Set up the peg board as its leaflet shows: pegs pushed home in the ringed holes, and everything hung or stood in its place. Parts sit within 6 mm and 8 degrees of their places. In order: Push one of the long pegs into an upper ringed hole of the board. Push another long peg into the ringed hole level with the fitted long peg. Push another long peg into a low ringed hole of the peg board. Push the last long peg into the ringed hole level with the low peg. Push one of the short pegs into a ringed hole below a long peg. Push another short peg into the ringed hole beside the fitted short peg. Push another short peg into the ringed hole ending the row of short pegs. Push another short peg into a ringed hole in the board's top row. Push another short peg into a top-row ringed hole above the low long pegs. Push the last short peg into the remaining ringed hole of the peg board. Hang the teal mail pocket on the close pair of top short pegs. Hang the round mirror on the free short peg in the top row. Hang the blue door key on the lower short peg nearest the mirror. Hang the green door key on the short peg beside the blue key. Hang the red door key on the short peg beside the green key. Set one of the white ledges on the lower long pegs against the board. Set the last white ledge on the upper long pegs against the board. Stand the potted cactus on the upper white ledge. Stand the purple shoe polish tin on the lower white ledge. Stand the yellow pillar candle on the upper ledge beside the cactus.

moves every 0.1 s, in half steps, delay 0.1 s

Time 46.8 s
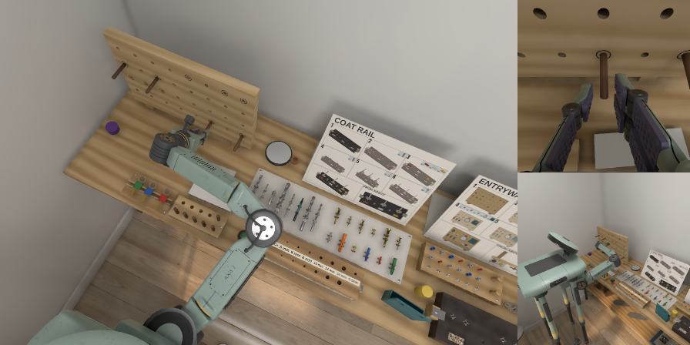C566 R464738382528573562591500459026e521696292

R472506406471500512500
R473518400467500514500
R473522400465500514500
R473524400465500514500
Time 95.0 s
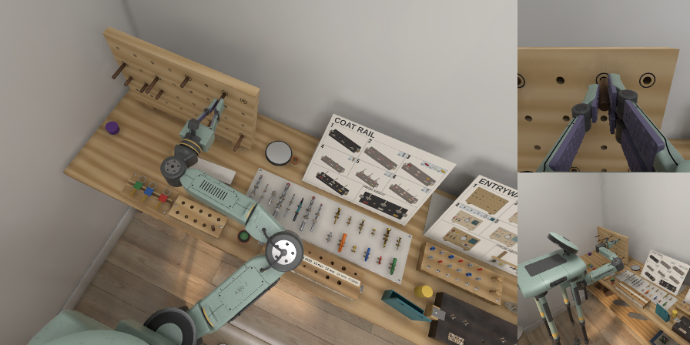C566 R483695387540499591591500460009e533696279

R512500525
R512500525
R512500523
R507500518
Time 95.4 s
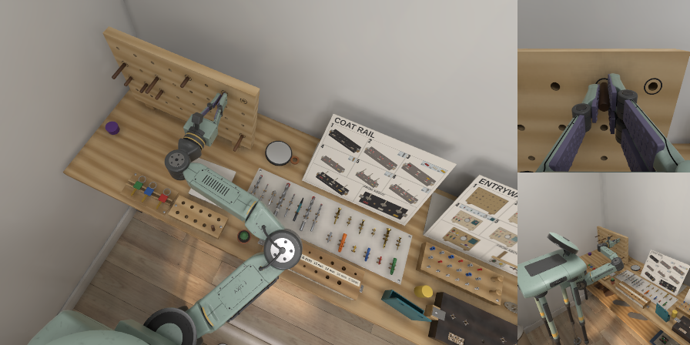C566 R486695392540499591591500460009e532696280

R505500512
R503500508
hold
hold
R505500508500500500517
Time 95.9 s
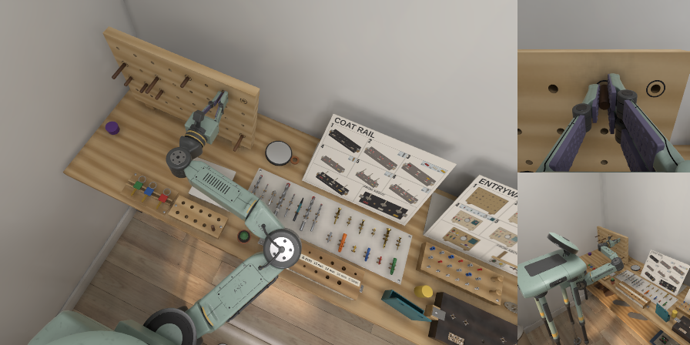C566 R486695393541500591591500459009e532696281

hold
hold
hold
hold
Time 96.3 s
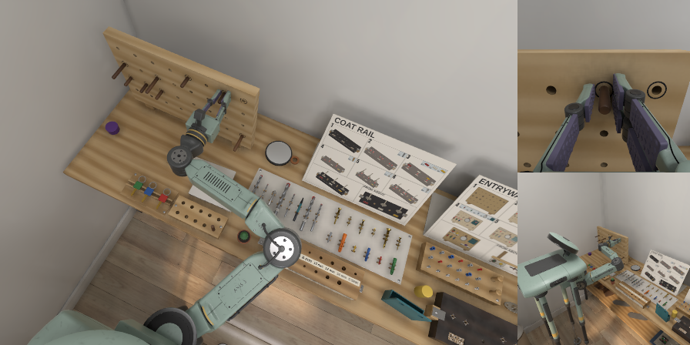C566 R486695394541500591591500459026e532696281

hold
R495502490
R488502475
R479502451498500500500
R473504432496500500500e507484481
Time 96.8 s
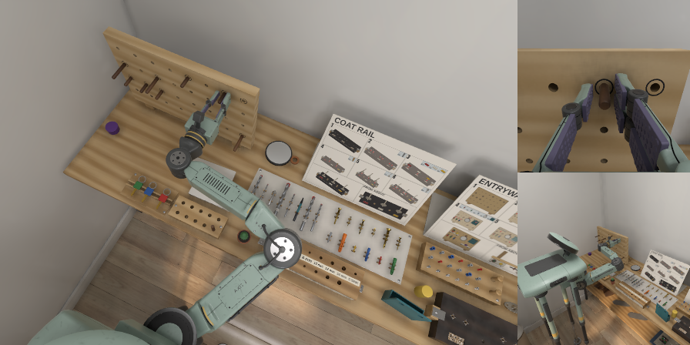C566 R485696390541500591591500459026e532696279

R475514422488500505500e510484475
R485530423477500510500e514492475
R493540430469500514500e516502477
R498544434465500514500e516504477
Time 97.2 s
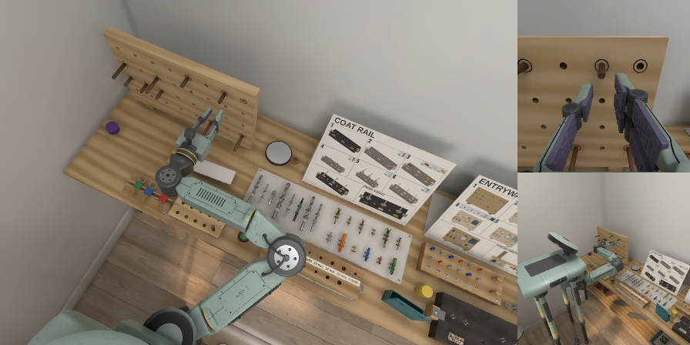C566 R480700374540512591592500460026e535694274

R500546440465502514500e515508483
R502548440465502516500e515510483
R502546442465500516500
R502546440463500515500
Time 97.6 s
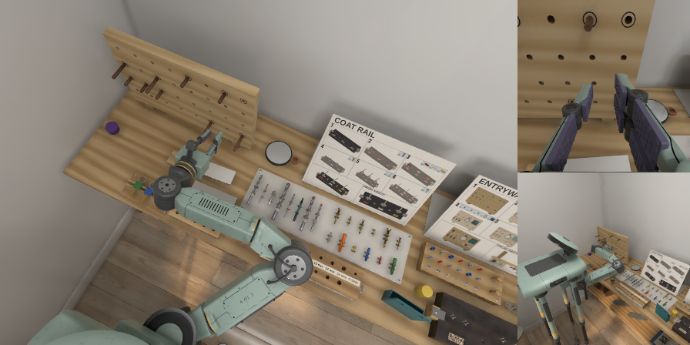C566 R480709361537538585591500459026e539696270

R502544442465500514500
R500546442465500514500
R500546442465502516500
R500546440463502517500e512498477
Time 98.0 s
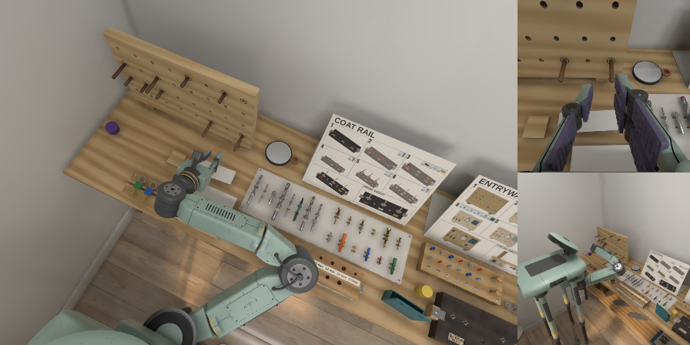C566 R480719349532561572592500460026e542700267

R500544440463500515500e510486469
R502544440465500514500e512500475
R500544440465500516500e512504475
R500544440463500517500e510492469
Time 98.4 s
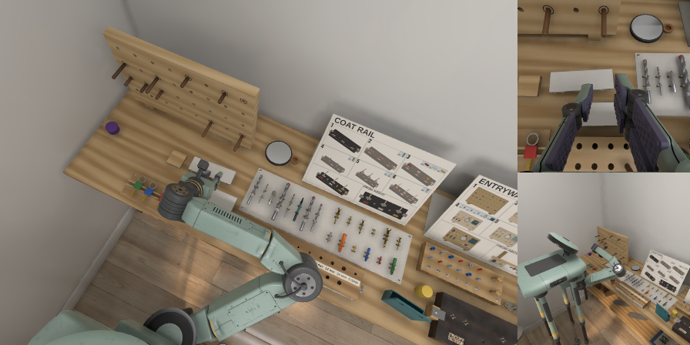C566 R480728336524580554591500459026e544699261

R500544440463500515500e510498473
R502544440465500514500
R502544440465500514500e513514479
R500544440465500516500e510498469
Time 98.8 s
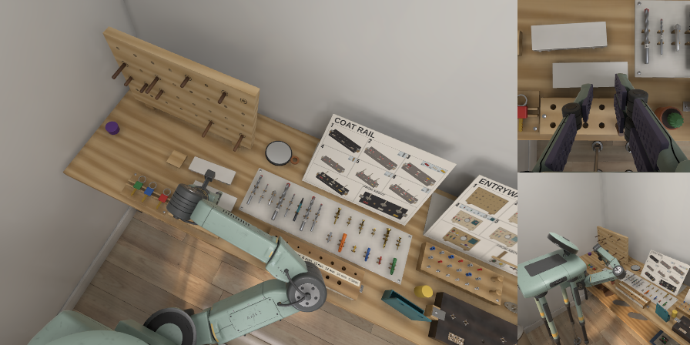C566 R480737324514594532591500460026e546701256

R500540442467500514500e508500473
R500536446469500514500
R501534454471500512500
R500526464477500510500
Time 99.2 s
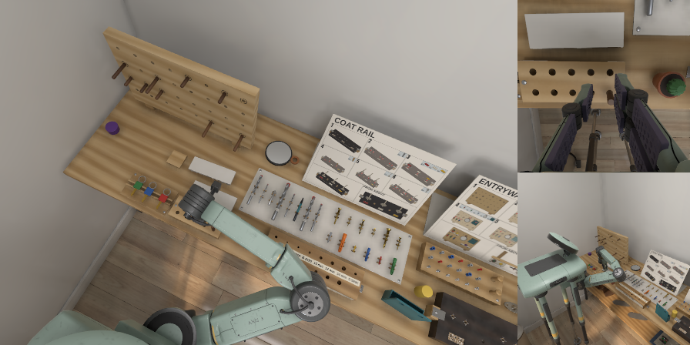C566 R480746311504599509592500460026e549703252

R500518474484500505500
hold
R500502496
hold
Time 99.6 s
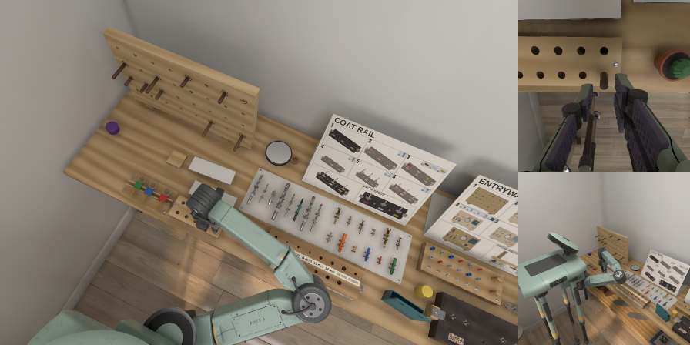C566 R480749307501600500592500460026e549705251

hold
R500512502500500502500
R500526502
R500540500
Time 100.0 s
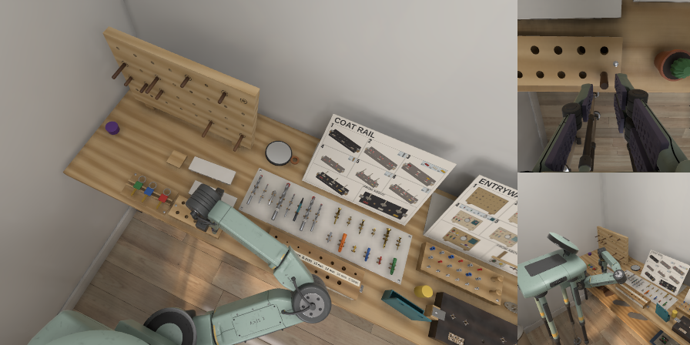C566 R480751307500600500592500460026e550706251

R500546500
R500542500
R500532500
R500518500
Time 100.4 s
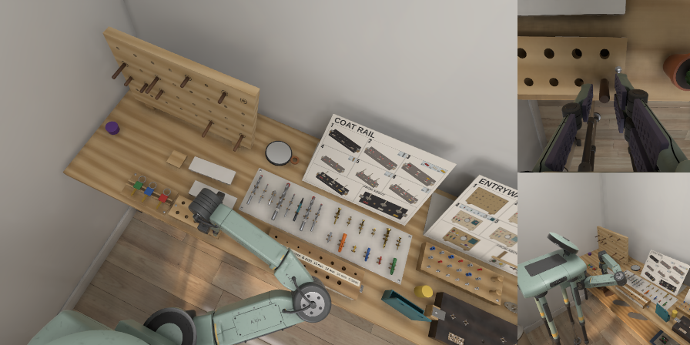C566 R480759307500600500592500460026e550710251

R500506500
hold
R500500500500500500474
R500500500
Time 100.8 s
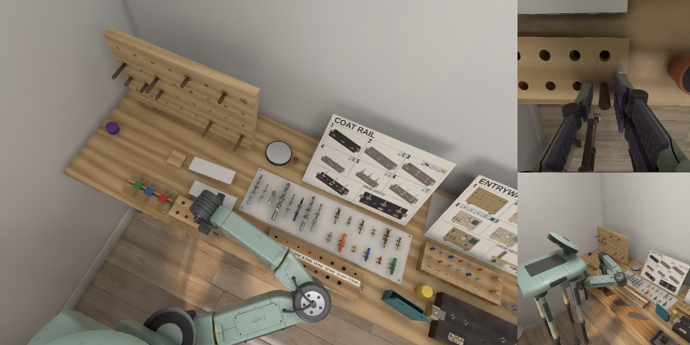C566 R480761307500600500592500460026e551710251

hold
hold
hold
hold
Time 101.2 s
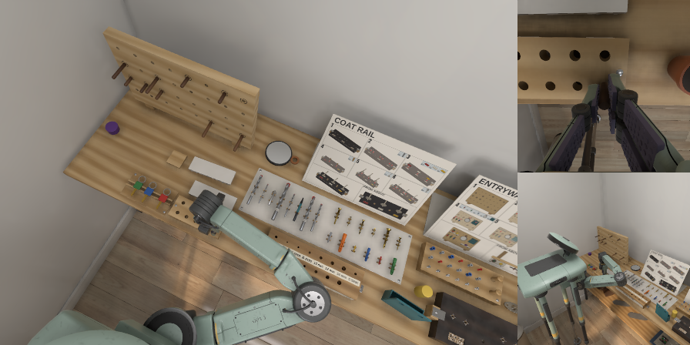C566 R480761307500600500592500460009e551710251

hold
hold
hold
hold
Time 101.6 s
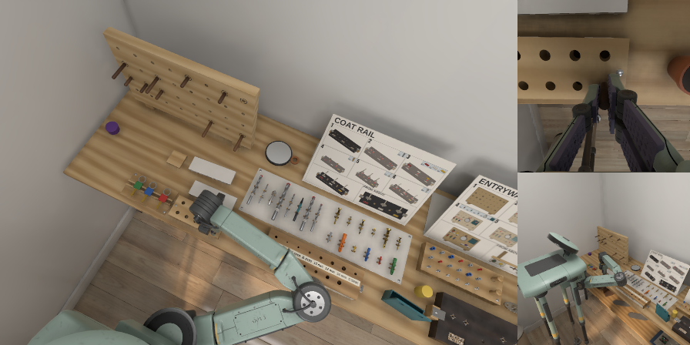C566 R480761307500600500592500460009e551710251

R500478500
R500454502
R503430510504502498500e492466503
R503418522512500495500e490464505
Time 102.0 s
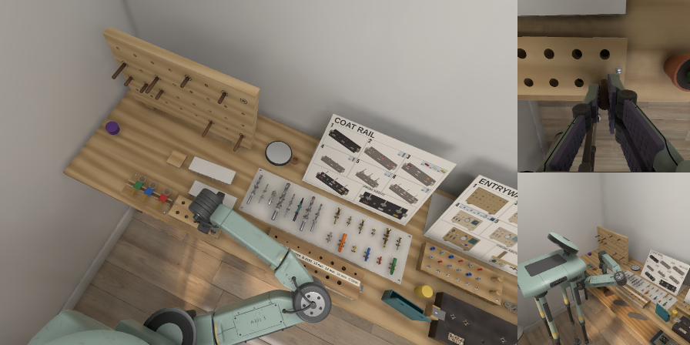C566 R480754308500600501591500460009e550706251

R509424538521500491500
R512436553531500486500
R514450561537500483500
R514456563537500483500
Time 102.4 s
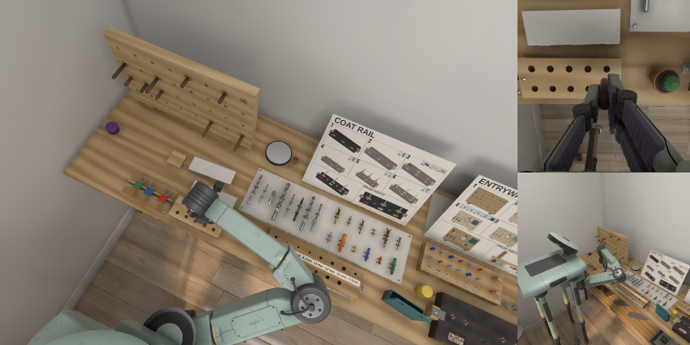C566 R482739316508598518591500459009e547698251

R514456563539500483500
R514458561537500485500
R514456561537500485500
R514456561539500483500
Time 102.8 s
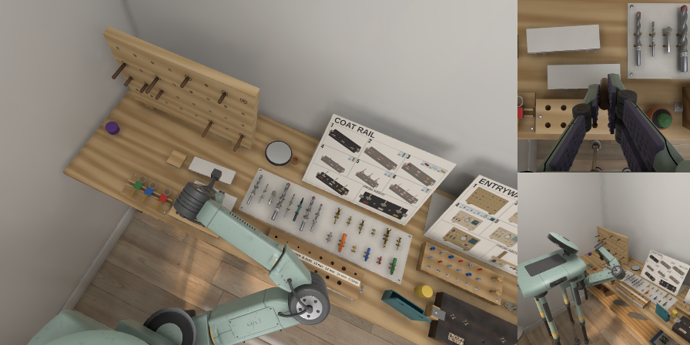C566 R486730329519588543591500459009e546694251

R514456561539500483500
R514456561539500483500
R512456559537500483500e499504512
R512456561537500483500e504528528
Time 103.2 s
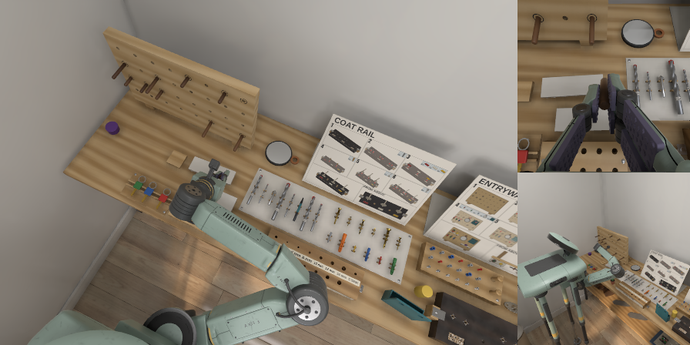C566 R489721342529571565591500459009e544691252

R514458561537500485500e504528526
R514456561539500483500
R514454559539500483500
R512456557537500483500
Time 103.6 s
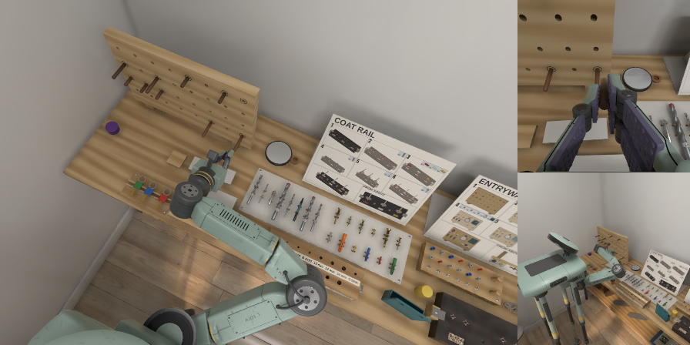C566 R491711355536548580591500459009e544694256

R514456559537500483500
R512456559537498483500
R512458557535498486500
R512462551533500486500
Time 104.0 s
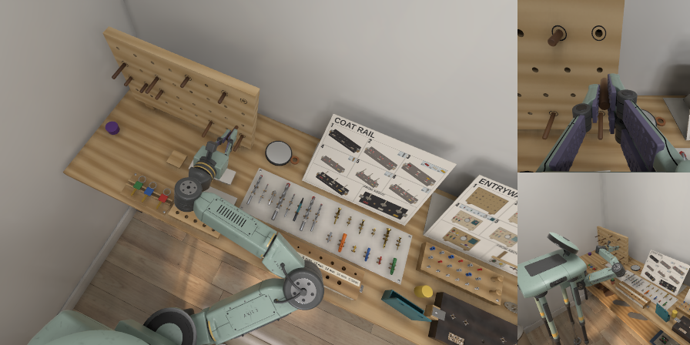C566 R494702368539521590592500460009e543695260

R509468543527500488500
R506476532521500491500
R505486518
R502496506504500498500
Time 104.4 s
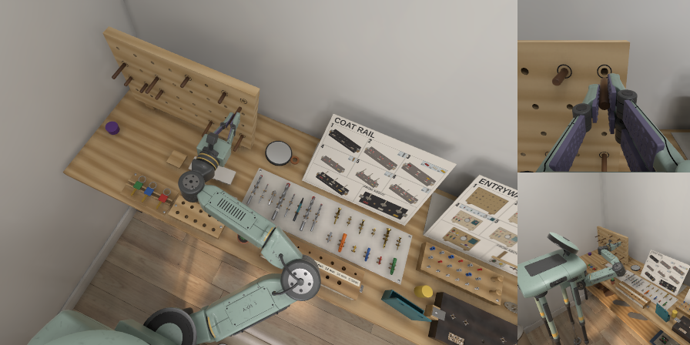C566 R496695376540501592592500460009e542697264

hold
hold
hold
R505500510e498496500
R509500517502500500500e496498504
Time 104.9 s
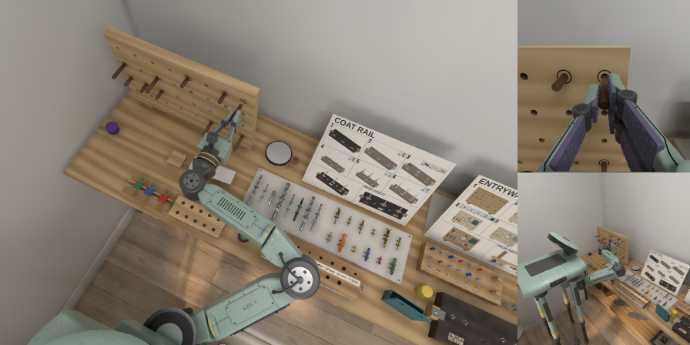C566 R496695376540501592592500460009e542696264

R509500519
R509500517
R509500521
R510500525
